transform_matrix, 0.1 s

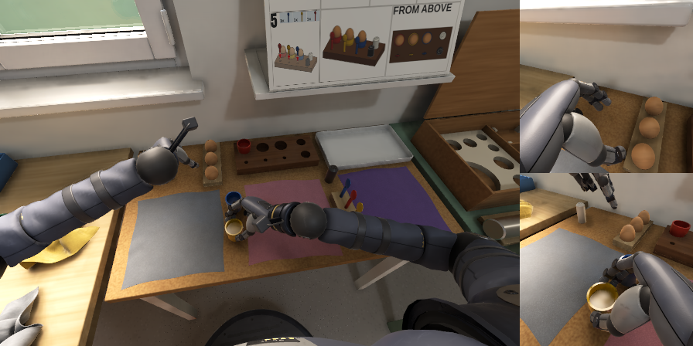R 390 7 47, -9 58 -81, 96 26 7, 40, tips 15 18 124, 24 73 125, 6 73 125, -10 41 58, -21 40 53. L 592 120 123, 37 -34 -86, -77 -64 -8, 64, tips 15 -7 124, 24 -86 125, 6 -86 125, -9 -40 66, -21 -39 60. Base. Head -10 52. Camera 124 -13 609, 61 -11 -79, -17 -98 0
right matrix: -0.250 0.964 -0.092 0.390 0.773 0.256 0.580 0.007 0.583 0.074 -0.809 0.047; gripper: 0.040; thumb: 0.015 0.018 0.124; index: 0.024 0.073 0.125; middle: 0.006 0.073 0.125; ring: -0.010 0.041 0.058; little: -0.021 0.040 0.053
left matrix: 0.524 -0.765 0.374 0.592 -0.692 -0.639 -0.337 0.120 0.497 -0.082 -0.864 0.123; gripper: 0.064; thumb: 0.015 -0.007 0.124; index: 0.024 -0.086 0.125; middle: 0.006 -0.086 0.125; ring: -0.009 -0.040 0.066; little: -0.021 -0.039 0.060
base: 0.000 0.000 0.000
head: -0.174 0.908

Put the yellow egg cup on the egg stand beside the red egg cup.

right matrix: -0.250 0.964 -0.092 0.390 0.773 0.256 0.581 0.006 0.583 0.074 -0.809 0.049; gripper: 0.026; thumb: 0.016 0.033 0.121; index: 0.023 0.066 0.124; middle: 0.006 0.066 0.123; ring: -0.010 0.041 0.057
left thumb: 0.015 -0.006 0.124; ring: -0.010 -0.040 0.066
